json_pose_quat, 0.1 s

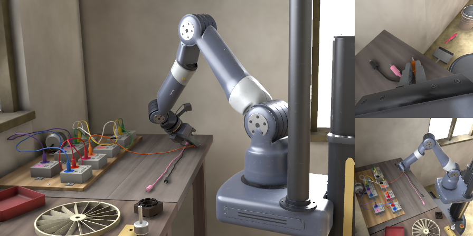R 438 -272 16, -26 -70 -67, -94 35 1, 11. Base. Camera -314 1203 458, 48 -86 -20, -88 -48 -4
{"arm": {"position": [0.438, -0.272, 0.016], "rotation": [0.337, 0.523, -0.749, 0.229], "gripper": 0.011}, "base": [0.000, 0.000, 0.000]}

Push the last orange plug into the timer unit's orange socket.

{"arm": {"position": [0.438, -0.272, 0.018], "rotation": [0.336, 0.525, -0.748, 0.230], "gripper": 0.000}}
